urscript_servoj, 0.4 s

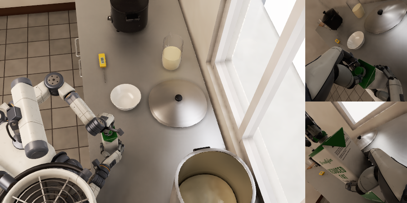R joints -31 16 -12 109 -141 -6 -132, 381 -98 110, 60 76 -25, 79 -61 5, 61, tips 18 10 125, 21 86 125, 4 86 126, -13 86 122, -28 85 109. L joints 95 -8 -97 97 64 -104 123, 378 -103 245, -1 1 -100, -94 -35 0, 20, tips 15 -29 124, 21 -65 125, 4 -63 125, -12 -58 122, -28 -60 109. Torso joints 755. Camera -271 -727 1764, 49 30 -82, 57 -82 4
servoj([-0.5358, 0.2856, -0.2172, 1.9058, -2.4624, -0.0996, -2.3023]) # right
rq_move(92) # right
set_thumb([0.018, 0.010, 0.125]) # right
set_index([0.021, 0.086, 0.125]) # right
set_middle([0.004, 0.086, 0.126]) # right
set_ring([-0.013, 0.086, 0.122]) # right
set_little([-0.028, 0.085, 0.109]) # right
servoj([1.6595, -0.1472, -1.6948, 1.6931, 1.1233, -1.8076, 2.1541]) # left
rq_move(203) # left
set_thumb([0.015, -0.029, 0.124]) # left
set_index([0.021, -0.065, 0.125]) # left
set_middle([0.004, -0.063, 0.125]) # left
set_ring([-0.012, -0.058, 0.122]) # left
set_little([-0.028, -0.060, 0.109]) # left
set_torso([0.755])

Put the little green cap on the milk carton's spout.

servoj([-0.5376, 0.2837, -0.2138, 1.9080, -2.4607, -0.0917, -2.3018]) # right
rq_move(132) # right
set_thumb([0.019, 0.058, 0.111]) # right
set_index([0.020, 0.057, 0.121]) # right
set_middle([0.004, 0.070, 0.123]) # right
set_ring([-0.013, 0.083, 0.122]) # right
set_little([-0.028, 0.083, 0.109]) # right
servoj([1.6548, -0.1481, -1.7001, 1.6920, 1.1180, -1.8046, 2.1561]) # left
rq_move(242) # left
set_thumb([0.017, -0.044, 0.120]) # left
set_index([0.021, -0.055, 0.123]) # left
set_middle([0.004, -0.058, 0.123]) # left
set_ring([-0.012, -0.059, 0.122]) # left
